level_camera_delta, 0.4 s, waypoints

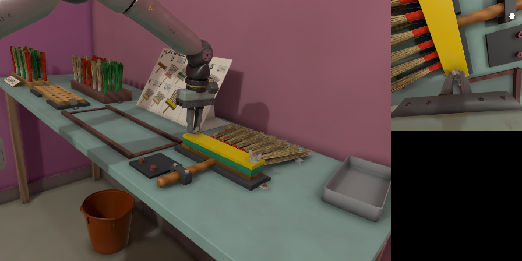R 16 295 838, 0 100 0, -83 0 -56, 14. Camera 373, 3 34 94, 100 -8 0

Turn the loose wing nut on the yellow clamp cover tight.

R500500500500500500536
